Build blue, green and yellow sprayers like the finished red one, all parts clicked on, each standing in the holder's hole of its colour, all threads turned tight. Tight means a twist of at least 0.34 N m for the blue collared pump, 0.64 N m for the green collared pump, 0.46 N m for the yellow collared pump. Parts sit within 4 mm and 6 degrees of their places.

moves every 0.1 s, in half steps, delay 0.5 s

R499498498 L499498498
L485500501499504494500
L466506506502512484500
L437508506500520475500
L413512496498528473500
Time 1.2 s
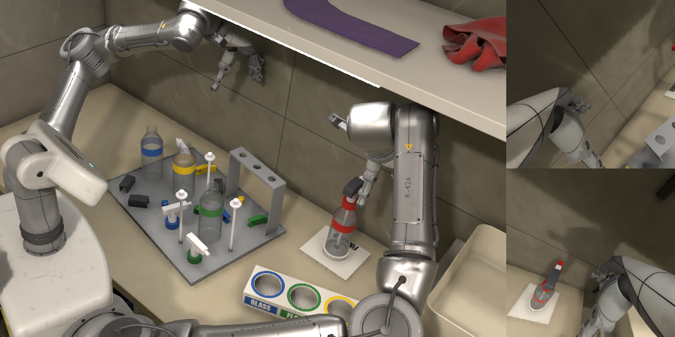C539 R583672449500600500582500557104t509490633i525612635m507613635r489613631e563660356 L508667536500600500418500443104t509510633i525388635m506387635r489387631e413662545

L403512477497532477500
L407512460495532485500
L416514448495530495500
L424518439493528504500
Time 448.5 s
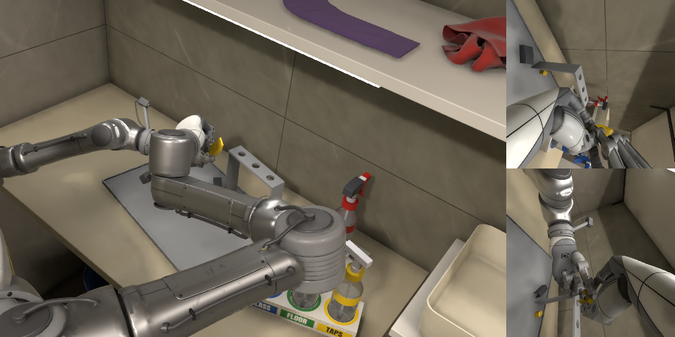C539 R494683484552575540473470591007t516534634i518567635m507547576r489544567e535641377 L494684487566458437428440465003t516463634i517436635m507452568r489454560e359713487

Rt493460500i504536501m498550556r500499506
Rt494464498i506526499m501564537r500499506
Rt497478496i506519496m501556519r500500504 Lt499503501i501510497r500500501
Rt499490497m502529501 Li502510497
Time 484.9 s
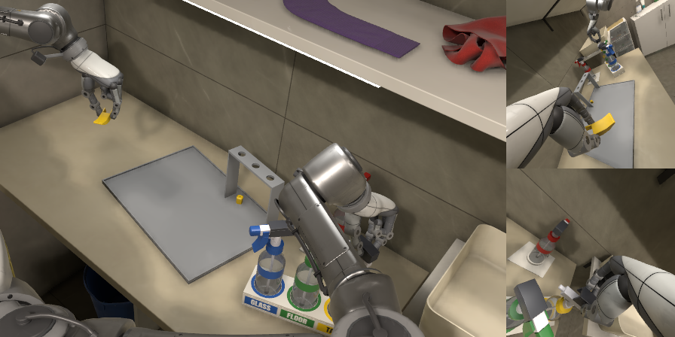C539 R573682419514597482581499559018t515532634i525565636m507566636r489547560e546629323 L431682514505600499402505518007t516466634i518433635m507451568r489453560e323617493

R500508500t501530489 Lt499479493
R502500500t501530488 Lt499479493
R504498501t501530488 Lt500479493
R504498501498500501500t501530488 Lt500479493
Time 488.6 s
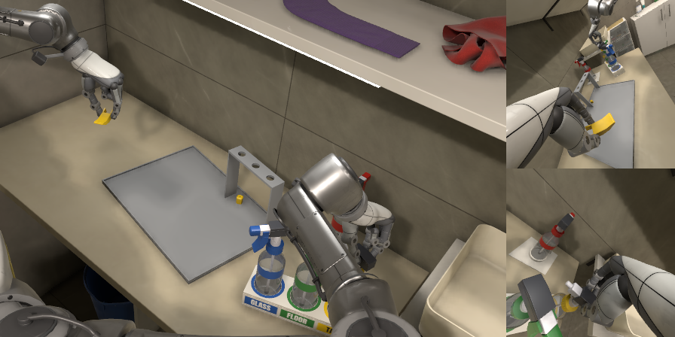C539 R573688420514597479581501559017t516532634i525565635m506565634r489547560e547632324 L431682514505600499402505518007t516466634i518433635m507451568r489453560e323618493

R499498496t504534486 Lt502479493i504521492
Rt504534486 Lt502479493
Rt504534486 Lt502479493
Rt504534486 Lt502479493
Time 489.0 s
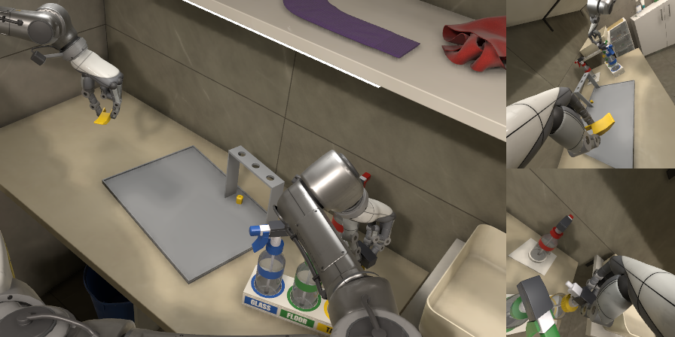C539 R573686419514597480581500559017t516532634i525565635m506565634r489547560e547631324 L431682514505600499402505518007t516466634i517433635m507451568r489453560e323618493

R499498498500492500500t504533487 L512496493499504504500t503472489i504527488
R499496498500476500500t504532487i497483493e498492481 L533492483497514514500t503470488i504529487
R500496498500458500500t504532487m500485493 L558492464499522520500t503470488
R500496498500448500500t504531488i498483494 L575492441501526523500t503470488
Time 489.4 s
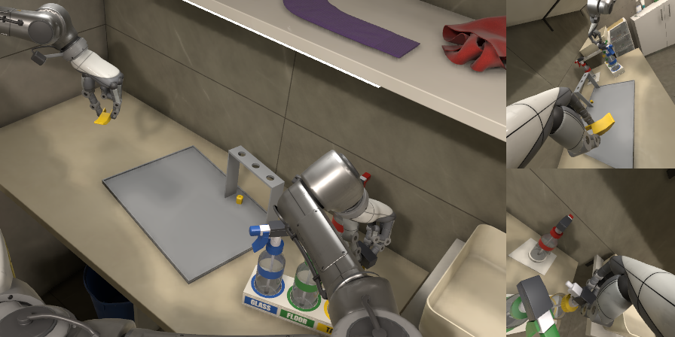C539 R573686419514597480581500559017t516532634i525565635m506565634r489547560e547631324 L431682514505600499402505518007t516466634i518433635m507451568r489453560e323618493

R499494496502442500500t504531488 L579494424502526519500t503470488e602506548
R499492496502440500500t504531488i498484494 L576494413505522513500t503470488
R497492495502438500500t504531488 L569496407506520508500t503470488
R497492497500438500500t504531488 L565498406505520505500t503470488i504529487
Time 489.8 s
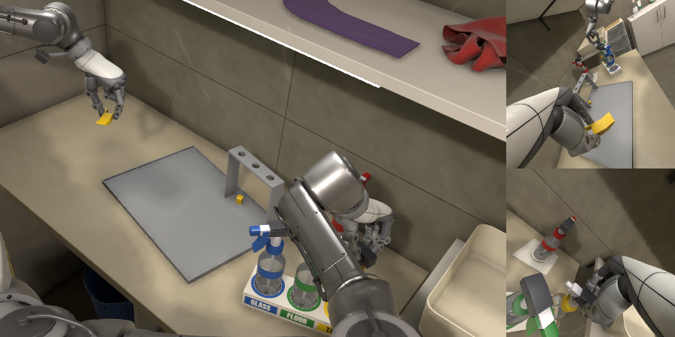C539 R573686419516597481576501565017t516532634i525565635m506565634r489547560e546631322 L434682512501600497402501522007t516466634i517434635m507451568r489453560e327619496

R499492498500440500500t504531488m498485493 L564500408506518501500t503470488
R498492500502440500500t504531488 L562500408506516499500t503470488
R499492498502440500500t504531488 L561502405507516497500t503470488e594498510
R497490497500440500500t504531488 L559502405507514496500t503470488e596496504
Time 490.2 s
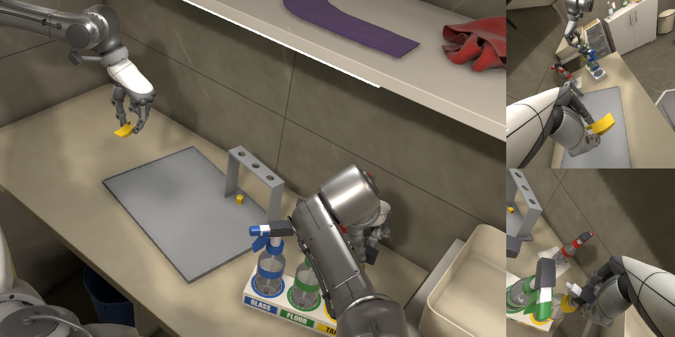C539 R574685420522597488545501590017t516532634i526564636m508565635r489547560e545630314 L449681498487599500409488539007t516466634i518434635m507451568r489453560e347620505

R496490499500440500500t504531488 L559502403508514494500t503470488e598500500
R496492499498440501500t505531488 L559502405508514492500t503470488e597504496
R496494499498440501500t505531488 L559502407509514490500t503470488
R496494499500440500500t505531488 L559504407509512488500t503470488
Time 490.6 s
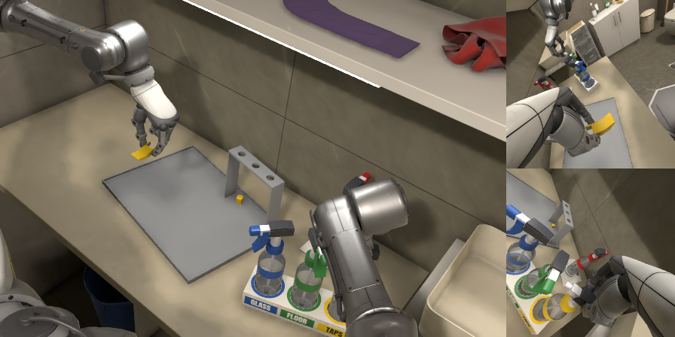C539 R574684420526597499501501600017t515532634i526564636m507565635r489547560e544628309 L463681479484599507415483550007t516466634i518434635m507451568r489453560e366621510

R496492499500446500500t505531488 L559504407509512486500t503470488
R496494499498458500500 L559504407511512486500t504470488
R496496499498474500500e504502534 L559504407512512484500t504470488
L560504409512512482500t504470488
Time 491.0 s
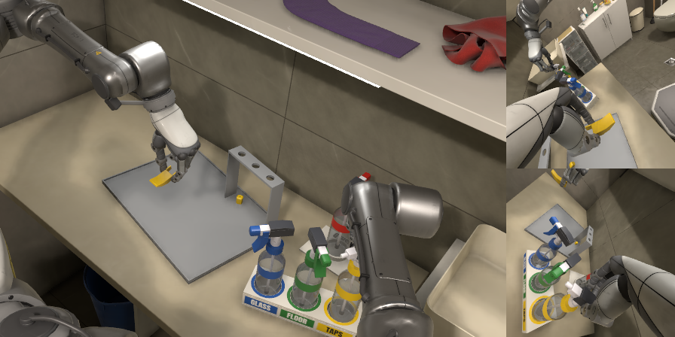C539 R573683420524597510459501591017t516532634i526564636m507565635r489547560e545629311 L477681459489598515420482558007t516466634i518434635m507451568r489453560e386620510

L562504412513512480500t504470488
R496496499 L562504412513510478500t504470488e595516446
L565506414516510477500t504470488e592514439
L568506417516510475500t504470488e587516434
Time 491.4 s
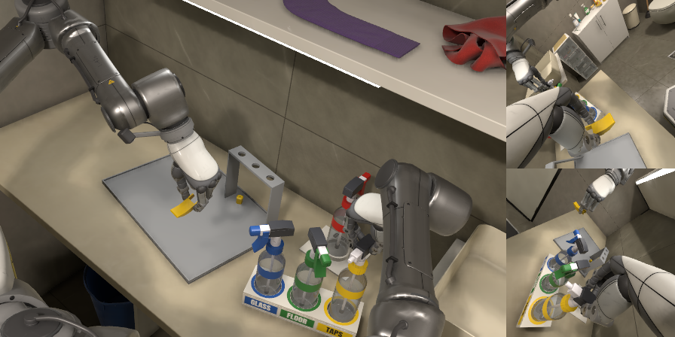C539 R573682421518597518428500569017t516532634i526564636m507565635r489547560e546633318 L490682440498597523424484563007t516466634i518434635m507451568r489453560e408621505

L572506420518510473500t504470488e584524429
L573506425519508470500t504470488e579528424
L578508430522508466500t504470488
L584508439525506465500t504470488
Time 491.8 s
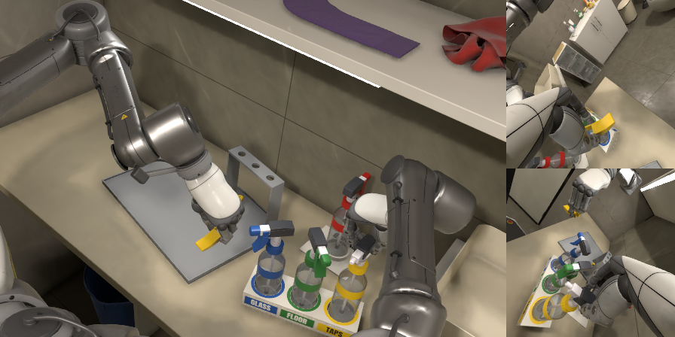C539 R573682421517597519425500566017t516532634i526564636m507565635r489547560e547632319 L504683421513594532428486568007t516465634i518434635m507451568r489453560e430623494

L593508454530502460500t504470488
L599508474533500454500t504470488
L598506502535496455500t504470488e537534437
L593506534535490455500t504470488e525532453
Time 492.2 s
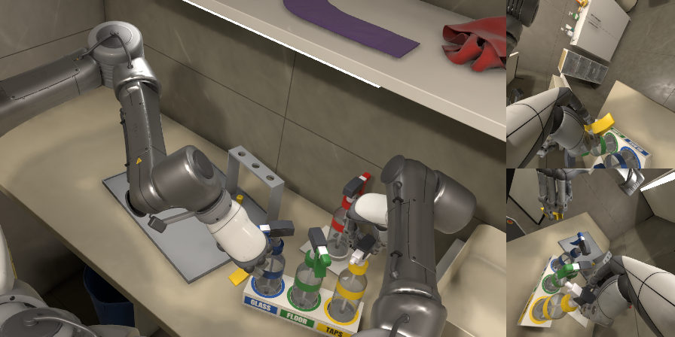C539 R573682421517597519425501566017t516532634i526564636m507565635r489547560e547632319 L521685404531585543431490571007t516465634i518433635m507451568r489453560e448626479

L580502553530490460500t504470488
L562500560521490470500t504470488
L544498557513492480500t505470488
L528500546t505470488
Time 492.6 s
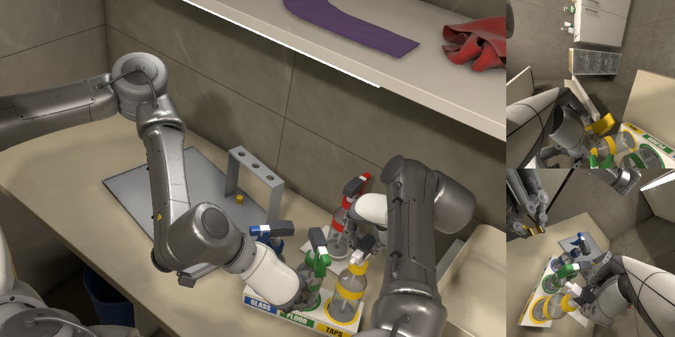C539 R573682421517597519425501566017t516532634i526564636m507565635r489547560e547632320 L541686393553563557430494571007t516465634i518433635m507451568r489453560e461633461

L516498530e498502508
Re503502507
hold
hold
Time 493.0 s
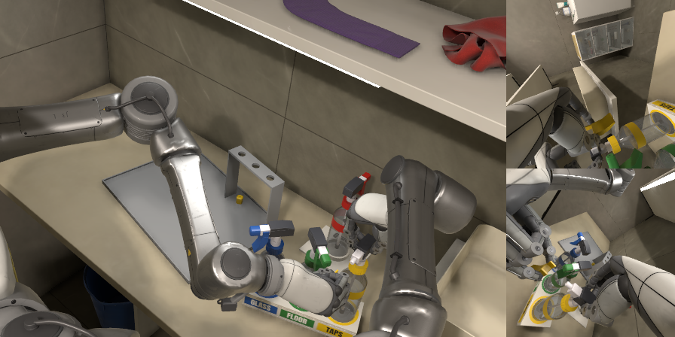C539 R573682421517597519425501566017t516532634i526564636m507565635r489547560e546633320 L559686402561535571424500565007t516465634i518433635m507451568r489453560e465639454

hold
hold
hold
hold
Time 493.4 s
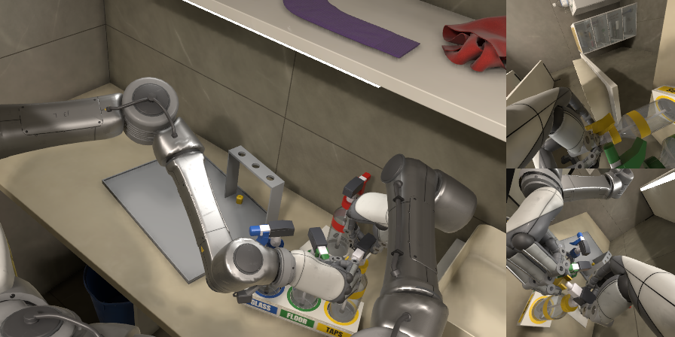C539 R573681421517597519425501566017t516532634i526564636m507565635r489547560e547632319 L564685408561530573423501564007t516465634i518433635m507451568r489453560e464640455

hold
R496496501t507531489m499484493 L495498503
R494496501t508531489 L495498505
Rt508531488
Rt508531488m498484492
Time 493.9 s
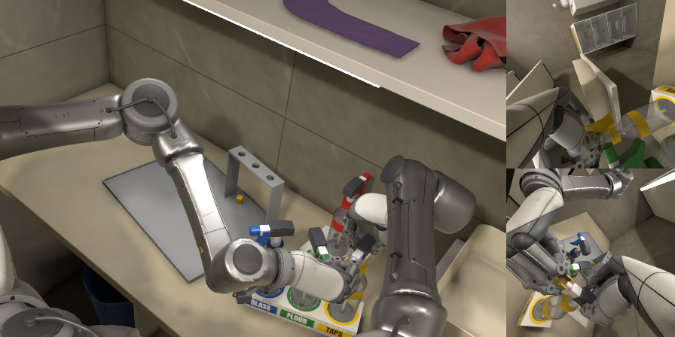C539 R573682421517597519425501566017t516532634i526564636m507565635r489547560e547633319 L563686408561530573423501564007t516465634i518433635m507451568r489453560e464640455

Rt508531488
Rt508531488m499484492
Rt508531488
Rt508531488 L496496499
Rt508531488 L490496491499500498500
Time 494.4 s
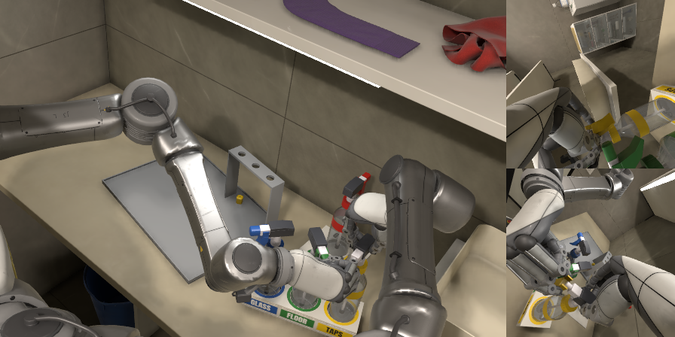C539 R573682421517597519425501566017t515532634i526564636m507565635r489547560e547633319 L563686409561530573423501564007t516465634i518433635m507451568r489453560e464640456

Rt508531488 L484496482497498497500
Rt508531488 L489496485497496495500
Rt508531488 L499496494497496495500
Rt509531488 L502498500497496495500
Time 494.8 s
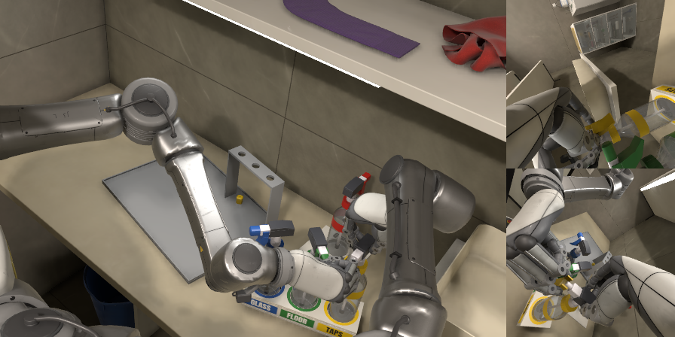C539 R573682421517597519425501566017t515532634i526564636m507565635r489547560e547633319 L563686409561530573423501564007t516465634i518433635m507451568r489453560e464640456

Rt509531488
Rt509531488
Rt509531488 L496496501
Rt509531488
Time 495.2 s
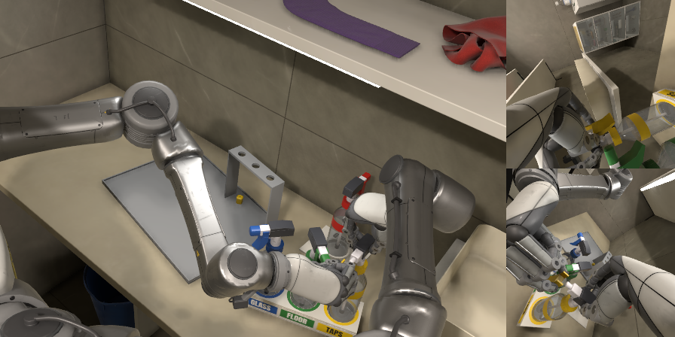C539 R573682421517597519425501566017t515532634i526564636m507565635r489547560e547633319 L562685406561530573422504563007t516465634i518433635m507451568r489453560e465641455

Rt509531488
Rt509531488 L496496501500502500500
Rt509531488 L496498507500516500500
Rt509531488 L495498513500532500500e475488556
Rt509531488 L494498519500538500500
Rt509531488 L494498519500534500500
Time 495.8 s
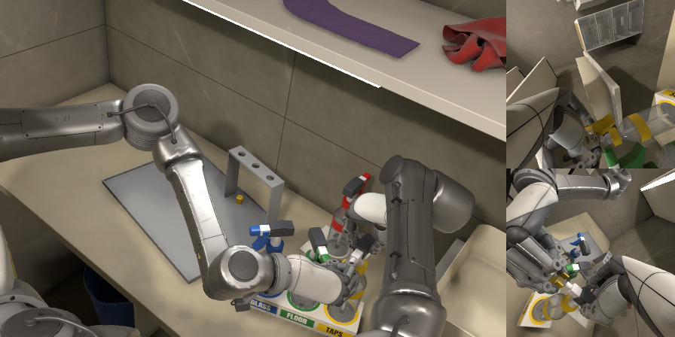C539 R573682421517597519425501566017t515532634i526564636m507565635r489547560e547633319 L562686406560530574422506562007t516465634i518433635m507451568r489453560e465643454

Rt510531488 L499500514500520500500
Rt510531488 L506500512498508500500
R499496498t510531488 L505498505
Rt510531488 L502498500
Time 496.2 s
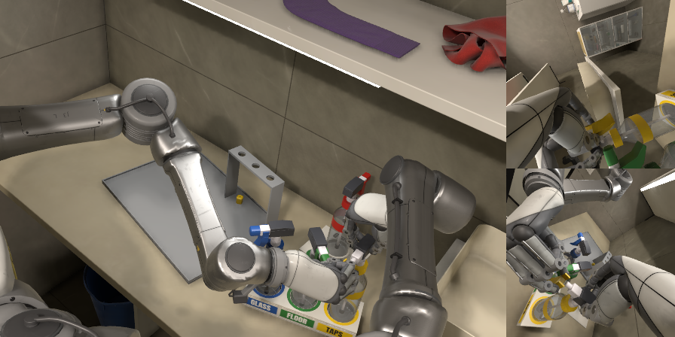C539 R573682421517597519425501566017t515532634i526564636m507565635r489547560e547632319 L562685407568530567429506570007t516465634i518433635m507451568r489453560e462641460

Rt510531488 L500496500
Rt510531488 L502498499500498500500
Rt510531488 L505498497500488500500
Rt510531488e500502508 L507498496500474500500e525498454
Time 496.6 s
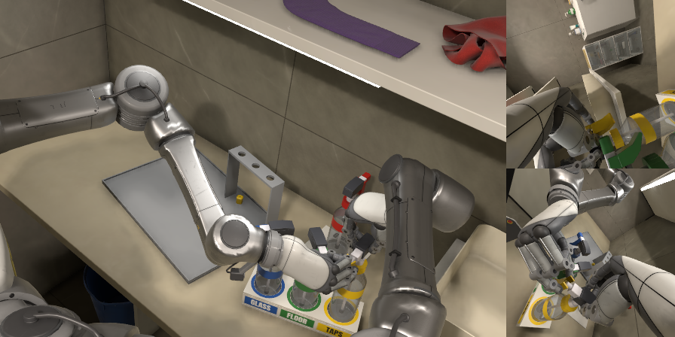C539 R573682421517597519425501566017t515532634i526564636m507565635r489547560e547632319 L563686410578530555441506581007t516465634i518433635m507451568r489453560e458641468

Rt510532488 L507496496500466500500
Rt511532488 L507496497502466500500
Rt511532488 L500496500502476500500
Rt511532488 L495498503t507470488
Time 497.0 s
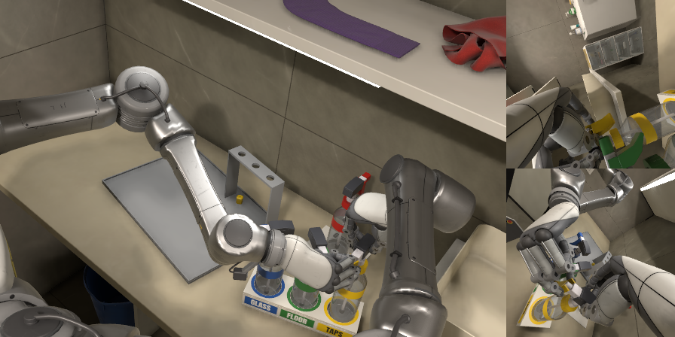C539 R573682421517597519425501566017t515532634i526564636m507565635r489547560e547632319 L564686410578530555441506580007t516465634i518434635m507451568r489453560e458642467

Rt511532488 L495498505
Rt511532488 Lt507470488
Rt511532488 Lt507470488
Rt511532488 Lt507470488
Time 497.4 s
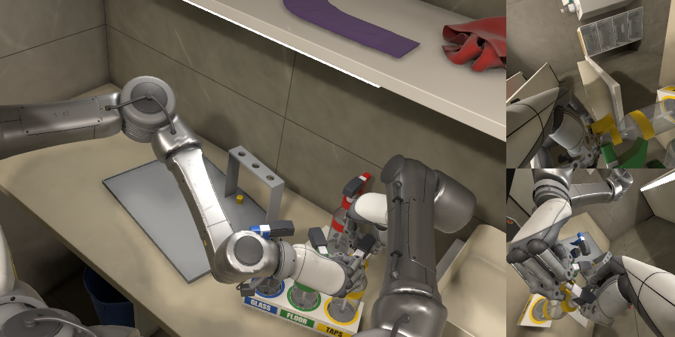C539 R573681421517597519425501566017t515531634i526564635m507565635r489547560e546632320 L566686410564531570425506566007t516466634i518434635m507451568r489453560e463642457

Rt511532488 Lt507470488
Rt511532488 Lt507470488
Rt512534486i497484493m498483491 Lt508468487i505531486
Rt512535485i496483493m498482491 L497498503t508467486i505532485
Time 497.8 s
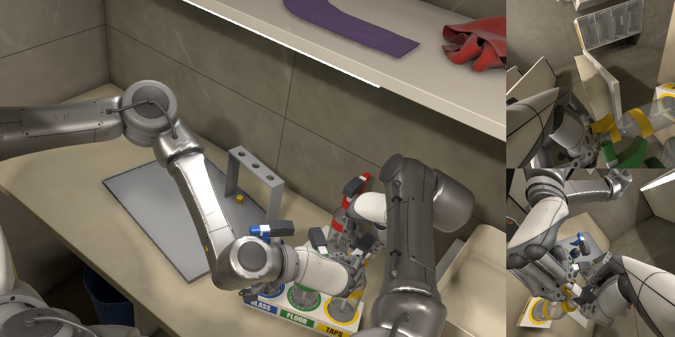C539 R573681421517597519425501566017t515532634i526564635m507565635r489547560e547632320 L566686411561530573422505563007t516465634i518433635m507451568r489453560e464642456

Rt512535485 L499498504t508466485
Rt512536485m501483491 L501496506t508466485
Rt512535485 L504494509
R492498498t512535484 L506494512498500500500
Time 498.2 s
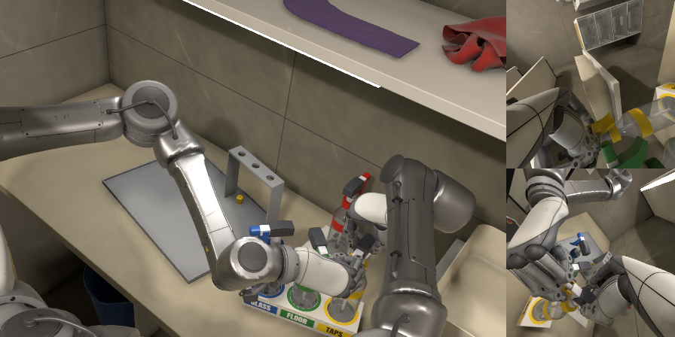C539 R573682421517597519425501566017t515532634i526564635m507565635r489547560e546632320 L566686411561530573422505563007t516465634i518433635m507451568r489453560e464642456

R493498494498500500500t512535485 L505496513
R493498494498500501500t511535485m499482491 L505496515498498501500
R491498494t511535485 L506496520
R490500491t511535485 L507496522500498498500
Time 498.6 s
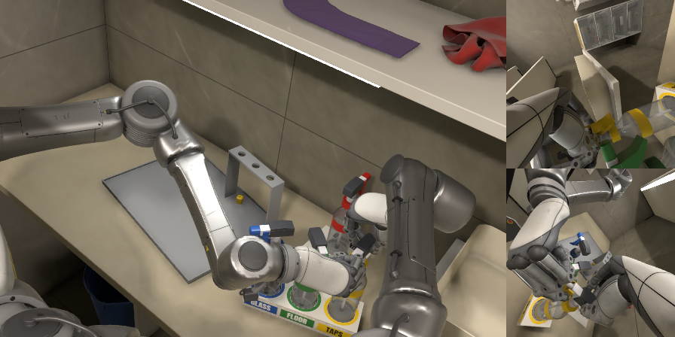C539 R573682421517597519425501566017t515532634i524565635m505564634r489547560e546632320 L566686411561530573422505563006t516465634i517434635m507451568r489453560e464642456

R488500489t512536485 L507498522503498495500
R488500489498500501500t504535486i499482493m498485493 L507498522505496495500t504467486i507533484e502502500
R488500489t504535486 L508496527505496495500t504467486e500502498
R488500489t504535486 L510496529t504467486e499500504
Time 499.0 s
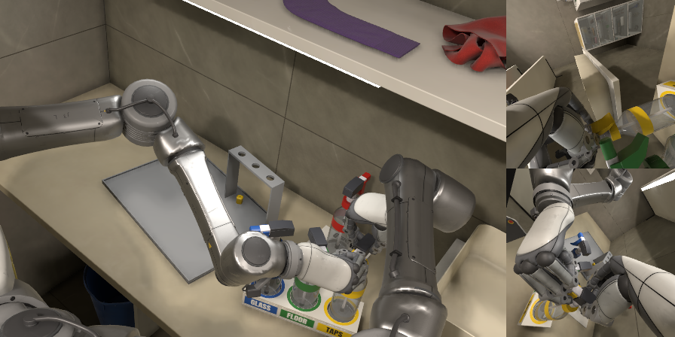C539 R573681421517597518425501566017t515532634i524565635m507565634r489547560e546632320 L567685413561532573422505563006t516465634i517433635m507451568r489453560e464642457

Rt504535486 L510496529498496500500t504467486e498502508
Rt504535486 L512494529t504467486
Rt504535486 Lt504467486
Rt504535486 Lt504467486
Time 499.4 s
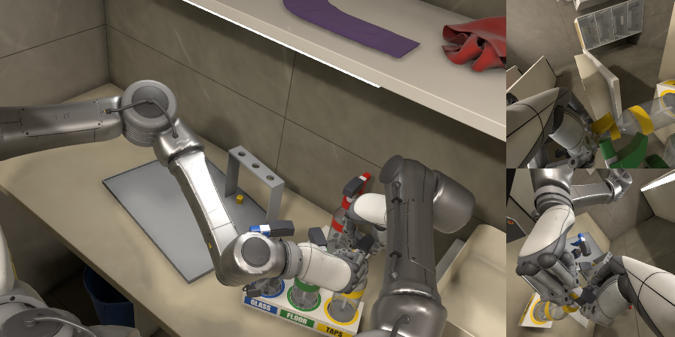C539 R572682420517597518425501566017t515532634i524565635m508565634r489547560e546632319 L567686413562530573423506563006t516465634i517433635m507451568r489453560e464642457

Rt504535485 L508496527t504467486
Rt504535485 Lt504467486
Rt504535486 Lt504467486
Rt504534486i497483493m498485493 Lt503468486i506533485
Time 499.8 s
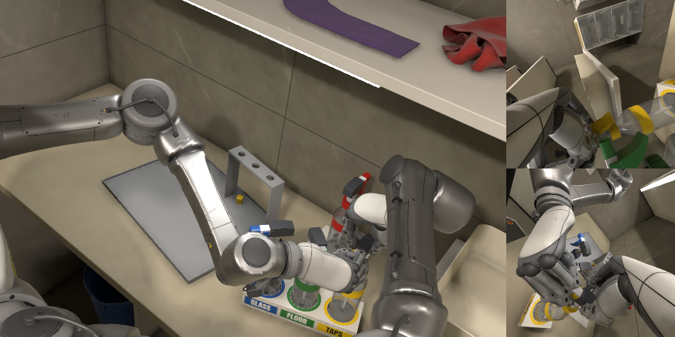C539 R572681420517597518425501566017t515531634i526564635m508565635r489547560e546631319 L568685413561530573422506563006t516465634i517433635m507451568r489453560e464641457

R492500492t504534486 L505496522t503469487i506532486
R493500494t504533487i497484494 L503496515500498500500t503469487i506531486
R495498497498500500500t504532487m499486493 L502496511t503470488
R496498499t504532488m499486494 L499496506t503470488
R498498501500500498500t503532488 L498496501500500498500t503470488
R498496501t503531488 L497496497t503470488i506530487
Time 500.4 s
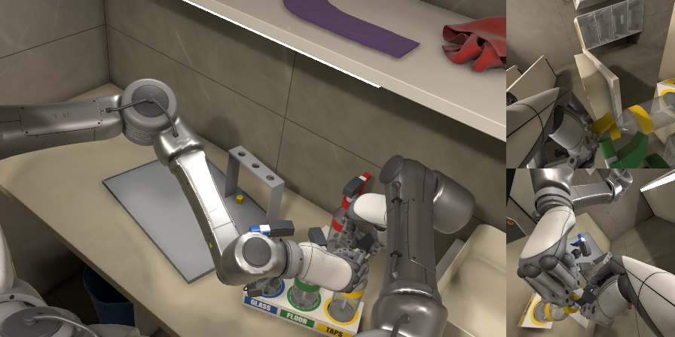C539 R572682420517597518425501566017t515531634i526564635m507565635r489547560e546631319 L568685414561530573422506563006t516465633i517433635m507451568r489453560e464642457

R498496501t503531488 L495496495t503470488
R500496502t503531488 L493496494t503470488
Rt503531488 L493498494t503470488
Rt503531488 Lt503470488
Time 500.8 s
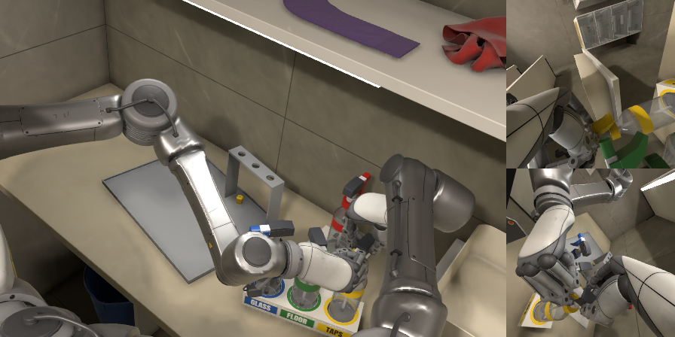C539 R572682421517597518425501566017t515531634i525564636m507565635r489547560e547632320 L568686413561530573422506563006t516465634i517433635m507451568r489453560e464642457

Rt503531488 Lt503470488
Rt503531488 Lt503470488
Rt503531488 Lt503470488
Rt503531488 Lt503470488
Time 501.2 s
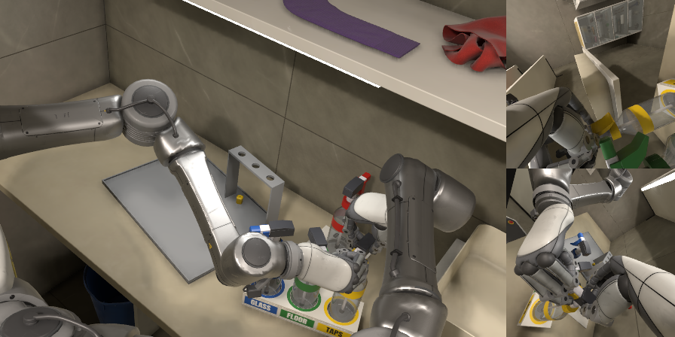C539 R573681421517597518425501566017t515531634i525564636m507565635r489547560e547632320 L568685413561530573422506563007t516465634i517433635m507451568r489453560e464642457

Rt503531488 Lt502475491i504524491
Rt503531488 Lt501490497i502510497
Rt503531488 Lt500501500i500499500
Rt503531488
Rt503531488
Rt503531488 Lt500500499i500500499
Rt503531488 Lt500502500i500498500
Rt503531488 Lt499506500i500494500m500500502r500501503
Rt503531488m499486493 Lt499507500i500493500m500503505r500501505
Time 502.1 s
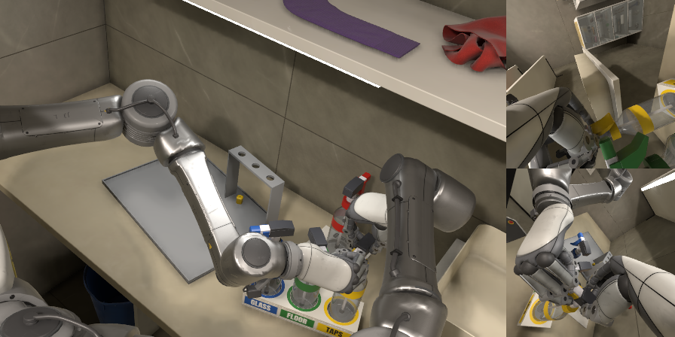C539 R573682421517597518425501566017t515531634i525564636m507565635r489547560e547632320 L567685413561530573422506563008t516467634i517432636m507451568r489453560e464642457

Rt503531488 Lt499505500m500501507r500501506
Rt503531488 Lt500502500i500498500m500500507r500501506
Rt503531488i498484494 Lm500500507r500501505
Rt503531488 L496496499m500500502r500502504
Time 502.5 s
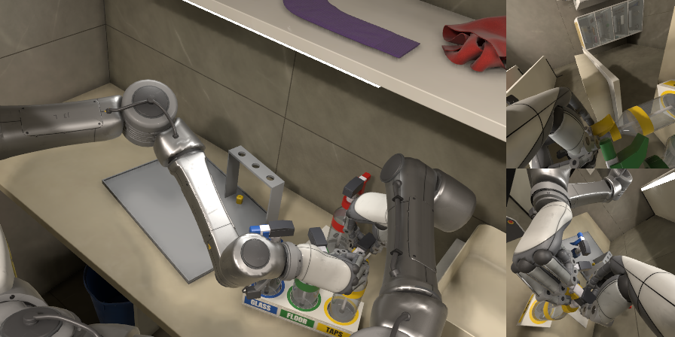C539 R573682421517597518425501566017t515531634i525564636m507565635r489547560e547632320 L567685413561530573422506563011t515469634i517431635m507451568r489453560e464642456

Rt503531488 L483494484m500500502
Rt503531488 L468490468t500499500m500500502r500501502
Rt503531488 L454486461499500496500t501495500i500504500e503494495
Rt504531488 L444482467498502491500e499492506
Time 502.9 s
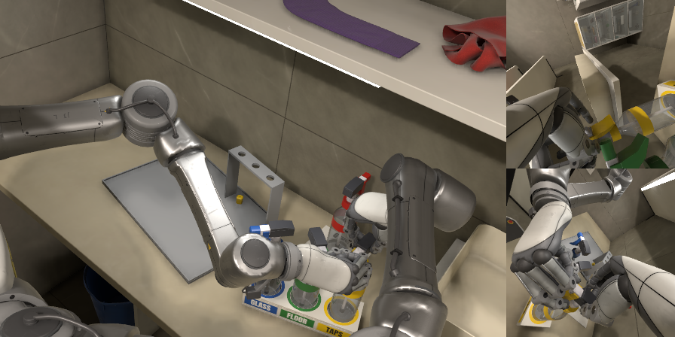C539 R573681421517597518425501566017t515531634i525564636m507565635r489547560e547632320 L567685413561530573422506563020t514475634i517424635m507453575r489455567e464642456

Rt504531488 L427476489493506478500i500505500e483508537
Rt504531488e501510506 L410470518488508464500t500495499i500506499r500500499e466522566
R495498503t504531488 L400468541485508460500t500501500i500501500r499500500e457528580
Rt504531488 L401468553482508461500t500498499i500503499r499500500e448530584
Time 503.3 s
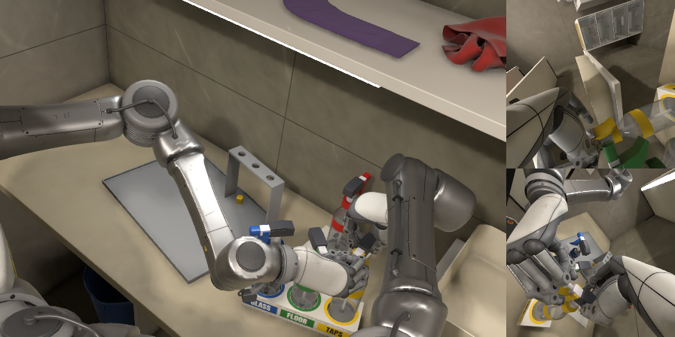C539 R573682421517597518425501566017t515531634i527564635m508565635r489547560e547632320 L564685409562530573423506563020t514475634i517424635m507453578r489457571e464642456

Rt504531488e501506506 L408476561481508465500t501488497i502512497m500499498r500500498e439530584
Rt504531488 L415480573482506469500t500501500i500499500m500499500r501500500e431524585
Rt504531488 L425488583483502476500t500494499i501506499m500500499r501500499e426524579
Rt504531488 L429500592483500484500t498507502i498492502m499500502r500500501e416520581
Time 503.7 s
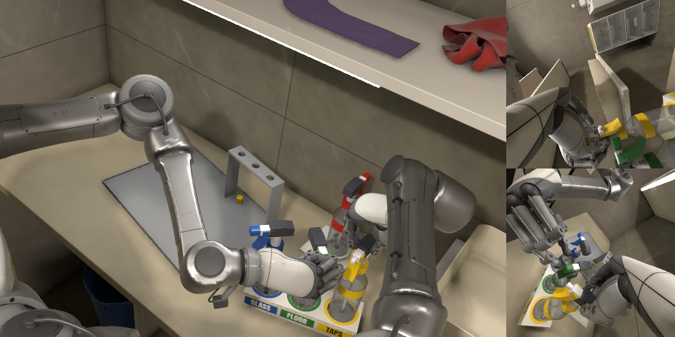C539 R573682421517597518425501566017t515531634i527564635m508565635r489547560e547632320 L550680406569524569427521566012t515469634i517429635m507453580r489457571e461642463

Rt504531488 L439510597484500490500r500500501e413510574
Rt504531488 L444520598486498497500m500500501e410506568
Rt504531488 L451528595489494504500e415504556
Rt505531488 L456536594492492508500e417502548
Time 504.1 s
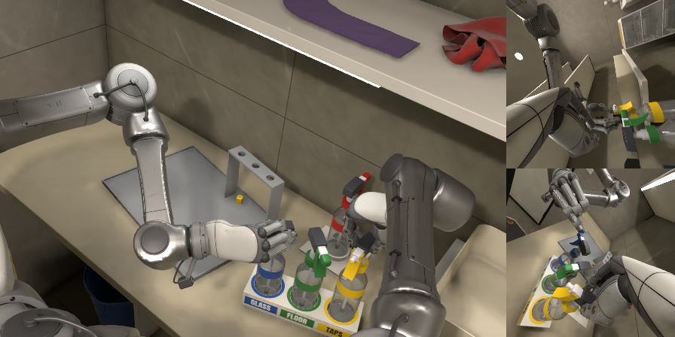C539 R573681421517597518425501566017t515531634i527564635m508565635r489547560e547633320 L532674418578515561440546565001t517462632i518437633m507453579r489457570e448647481

Rt505531488 L462544592495492513500e421498541
Rt505531488 L469550591496492518500e431490533
Rt505531488 L473556588497490522500e438488527
L478560585497488524500e450490519
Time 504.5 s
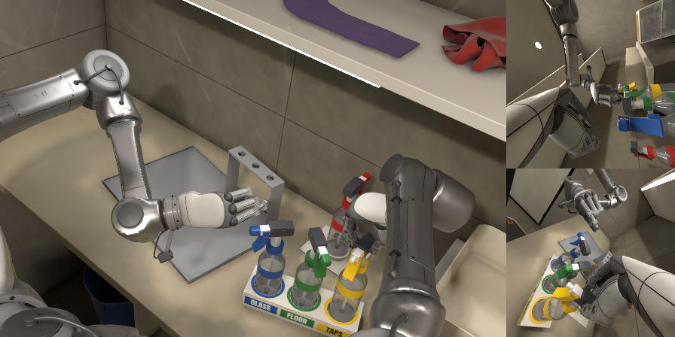C539 R573682421517597518425501566017t515531634i527564635m508565635r489547560e547633320 L519676438579516559444558559011t515469634i516430635m507453581r489457571e430649497

L485562583500488527500
L490568580501488531500
L498572578503486531500e493490503
L505572577503486531500e507488497
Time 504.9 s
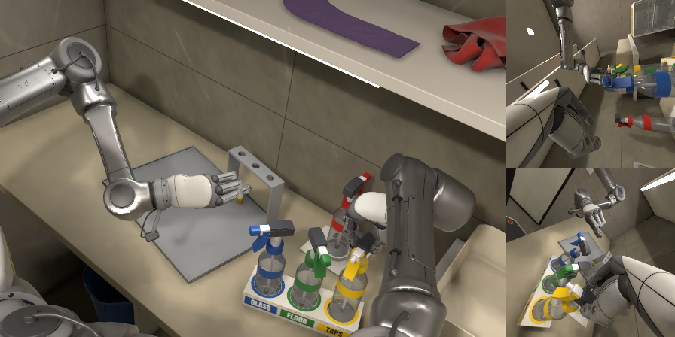C539 R573681421517597518425501566017t515531634i527564635m508565635r489547560e547632320 L511685458574526562436555553012t515469634i516430635m507453580r490457571e413649506

L512574571504486534500
L515576569504486536500
L520576564504486534500e544500486
L524570557505488532500
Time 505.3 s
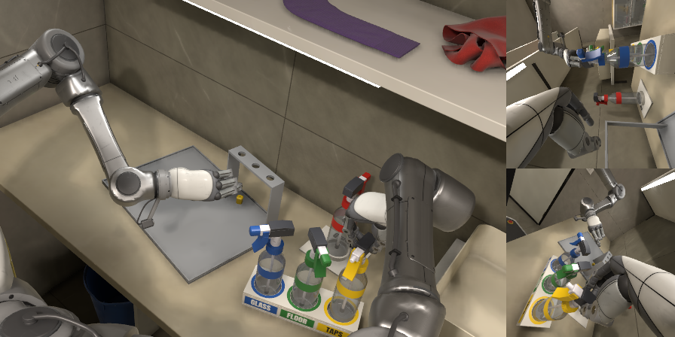C539 R573682421517597518425501566017t515531634i527564635m508565635r489547560e547632320 L508700476562539568422542547012t515469634i516430635m507453580r490457571e404647509

L521554542504492526500
L514536528502494517500
L505516513502496509500
hold
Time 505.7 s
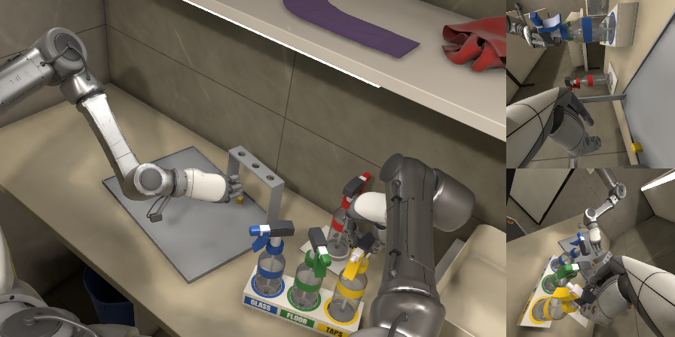C539 R573682421517597518425501566017t515531634i527564635m508565635r489547560e547633320 L509717492544550575410520539012t515469634i516430635m507453580r490457571e407646508

L499496498
hold
hold
hold
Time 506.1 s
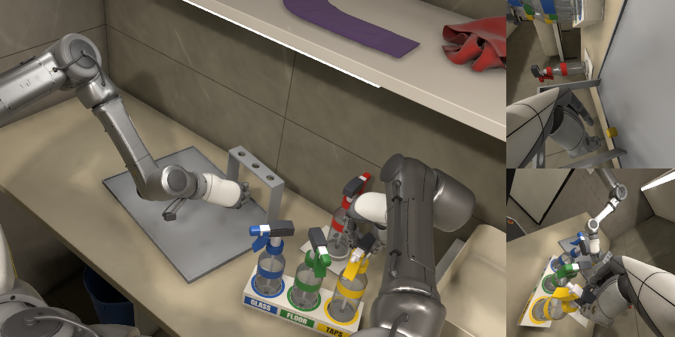C539 R573682421517597518425501566017t515531634i527564635m508565635r489547560e547633320 L513730502529554579406501533012t515469634i516430635m507453580r490457571e415646505

hold
L501512506
L505526515500498498500
L506532520500496498500e510530494
L504530519e510524494
L505524515
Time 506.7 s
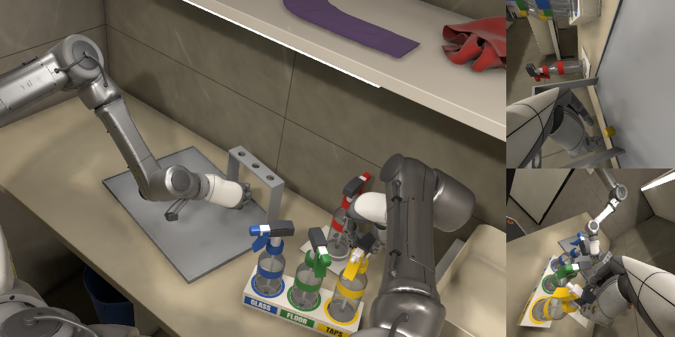C539 R573682421517597518425501566017t515531634i527564635m508565635r489547560e547633320 L514730503527554580406500533012t515469634i516430635m507453580r490457571e416646505

L503518513
L500508508
hold
hold
